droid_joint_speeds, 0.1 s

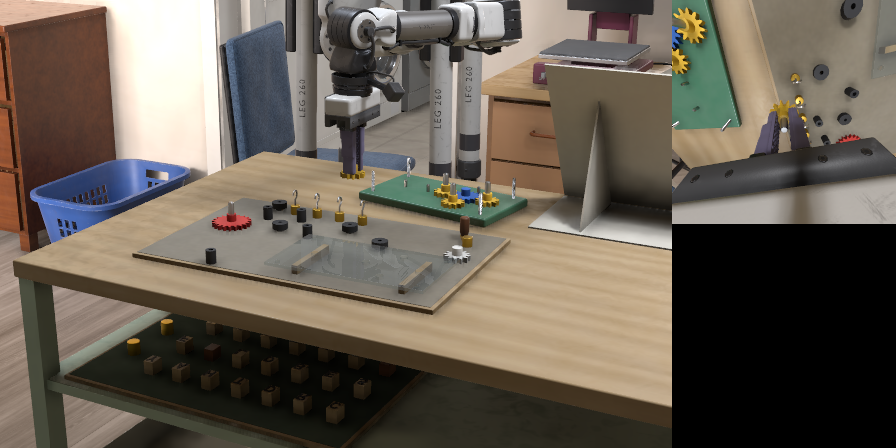R joints -73 100 84 103 79 93 66, 707 176 99, 1 0 -100, 99 -11 1, 15. Torso joints 607. Base. Camera 2374 796 604, -88 -34 -32, -36 93 -1

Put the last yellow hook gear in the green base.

[-0.71, -0.03, -0.07, 0.30, -0.02, 0.05, 0.26, 1.00, 0.000, 0.000, 0.000, 0.00]
